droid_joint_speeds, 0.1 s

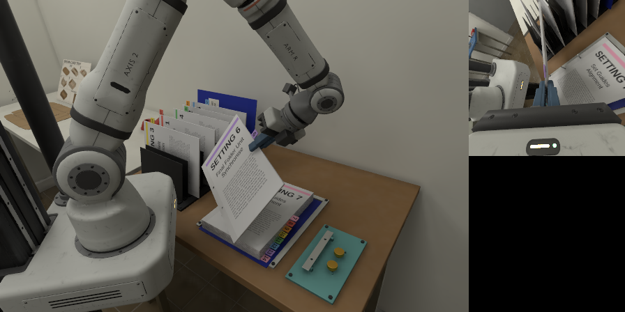R joints -9 29 114 29 78 72, 397 156 249, -63 38 -68, 78 30 -55, 4. Torso joints 583. Base. Camera 280 -510 609, 8 87 -49, 99 -14 -8

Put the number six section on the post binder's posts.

[0.21, 0.36, -0.16, 0.27, 0.19, 0.25, 1.00, 0.000, 0.000, 0.000, 0.00]
